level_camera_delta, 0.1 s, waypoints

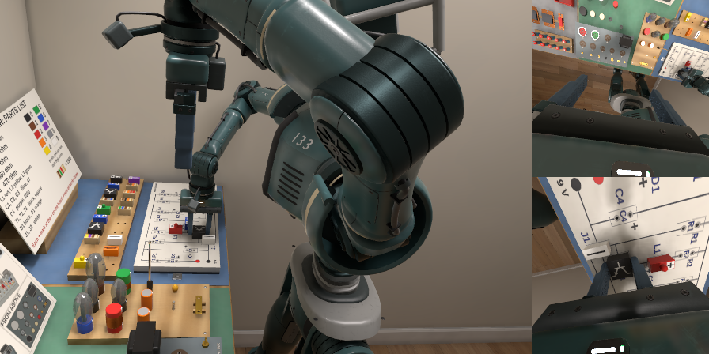R -104 682 959, 0 100 0, -99 0 -13, 37. L -82 221 517, 0 100 0, -13 0 99, 110. Base. Camera 724, 6 45 89, 99 -13 0

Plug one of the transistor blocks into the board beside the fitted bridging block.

R500497500500500499507 L501500500 B500500499
